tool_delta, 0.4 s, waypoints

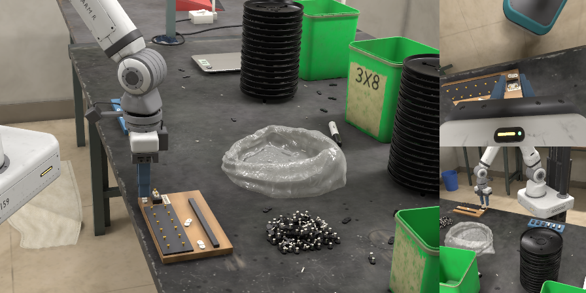R -125 579 1078, -1 100 0, -18 0 98, 30. Camera 1385, 1 42 91, 100 -3 0

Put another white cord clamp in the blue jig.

R499500518500500498500
